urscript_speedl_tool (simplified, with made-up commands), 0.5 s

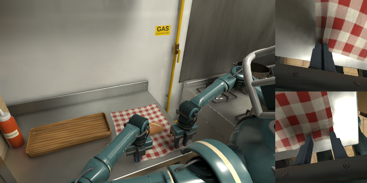R 213 625 539, 0 100 1, 94 0 35, 36. L 11 633 461, 0 100 1, 94 0 35, 2. Base. Camera 646, 1 53 85, 100 -2 0

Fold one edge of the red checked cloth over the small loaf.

right: speedl(in_tool([0.003, -0.007, 0.020, 0.00, 0.00, 0.00]), a=5)
right: rq_move(198)
left: speedl(in_tool([0.000, 0.000, 0.000, 0.00, 0.00, 0.00]), a=5)
left: rq_move(242)
set_base([0.000, 0.000, 0.000])
